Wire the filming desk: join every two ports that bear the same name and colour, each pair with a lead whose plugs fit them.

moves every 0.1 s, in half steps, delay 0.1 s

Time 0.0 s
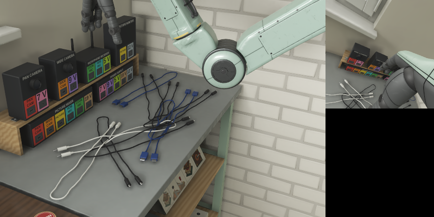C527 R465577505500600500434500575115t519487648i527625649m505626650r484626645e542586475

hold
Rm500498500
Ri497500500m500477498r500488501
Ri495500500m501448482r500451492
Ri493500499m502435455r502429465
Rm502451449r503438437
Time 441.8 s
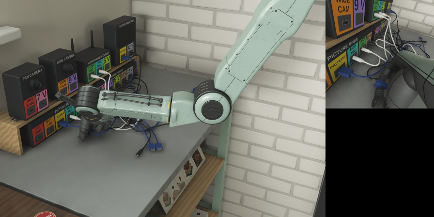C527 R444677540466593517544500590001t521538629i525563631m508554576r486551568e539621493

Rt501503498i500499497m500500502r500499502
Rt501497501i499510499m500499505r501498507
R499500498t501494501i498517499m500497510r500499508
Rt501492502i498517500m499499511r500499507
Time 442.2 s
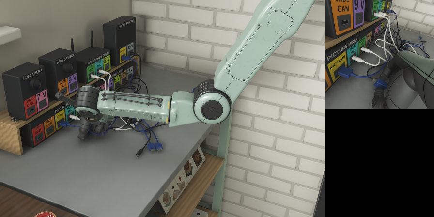C527 R444677540466593517544500590002t522538628i525565630m508554578r486550570e539621493

Rt500495499r500499507
Rt500499499i500504500m500502505r500499504
Rm500501504
R501502502m500501504
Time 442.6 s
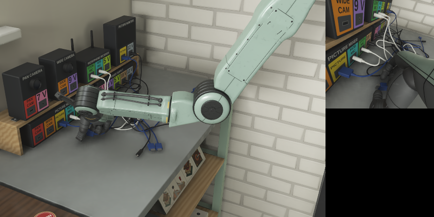C527 R444677540466593517545500589017t522531629i523582630m508552587r486549580e539621493

R501496502m500500504
R500488500
R500478500
R502470499m500500499
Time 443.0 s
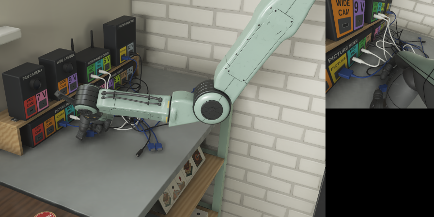C527 R444675540466593517545500589016t522532629i523582630m508553591r486549580e539621493

R515460493504500505500m500500498
R529456486506500511500
R540462480508500516500
R542474480511500520500
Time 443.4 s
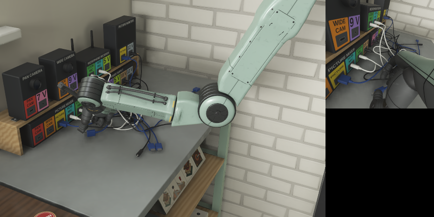C527 R447667539462591519545500589016t522532629i523582630m508553590r486549580e544623492

R533492485510500518500
R518508492506500511500
R508508497502500506500
R502504499
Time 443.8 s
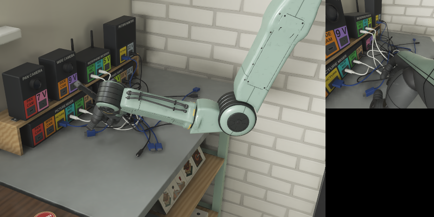C527 R453664536452584524545500590016t522532629i523582630m508553590r486549580e556628490

hold
hold
R501500504500490500500t500501500i500499500
R503502508500480500500t500504500i500495500
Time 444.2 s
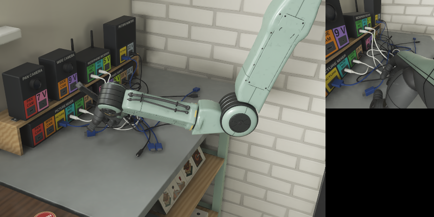C527 R453664535451584524544500590016t522532629i523582630m508553590r486549580e556628490

R506502513500470500500t500506498i500494498m500500499r500500499
R505502515500462500500t500501500i500499500m499500500r500499500
R506504517500456500500t500501500i500500501m499500500
R506504519500452500500t501506498i501492498m500500498r500500498
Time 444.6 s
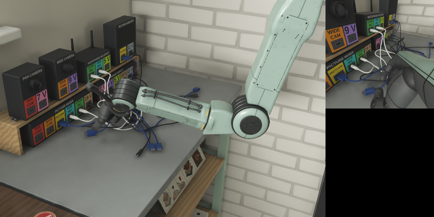C527 R454665538447584511520500598010t522535628i523578629m508553589r486548579e565630491

R506504519501450502500t500499500i500499500m501500500r500501500
R506504519501450502500t500501499i500498499
R506504519501456502500t499497502i499504502m500500502
R505502515501464502500t500499501r500500501
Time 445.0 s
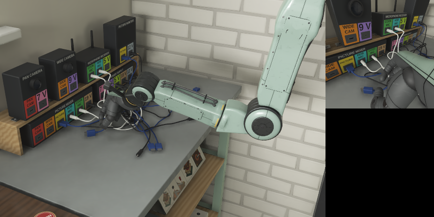C527 R455666541447584491483500598008t522537628i524575629m508553589r486549579e575632492

R504502511501476502500
R503502508500484500500
R501502504500492500500
hold
